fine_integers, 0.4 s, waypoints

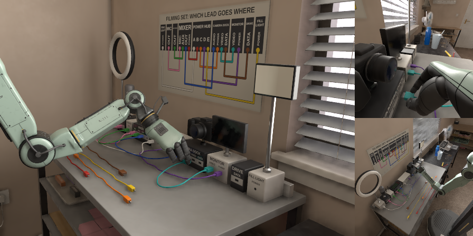R 699 -102 845, 51 7 -86, 7 -100 -3, 5, tips 20 39 149, 21 72 150, 9 54 76, -13 52 67. Base. Camera 209 -1006 1217, 44 87 -22, 89 -45 3
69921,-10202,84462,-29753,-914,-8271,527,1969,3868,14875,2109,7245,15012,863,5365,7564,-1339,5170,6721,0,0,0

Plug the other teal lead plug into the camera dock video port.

71329,-9929,84453,-29740,-796,-8467,0,2083,5090,14556,2274,6056,14627,849,5365,7625,-1341,5173,6712,-8,0,-1
